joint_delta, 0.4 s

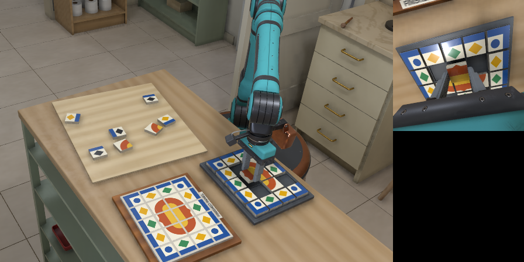R joints -38 12 91 -1 77 -129, 621 424 914, 0 0 -100, -22 -98 0, 44. Camera 1524 989 1824, -60 -53 -60, -71 70 9

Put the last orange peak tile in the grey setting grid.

R500503514500483500491
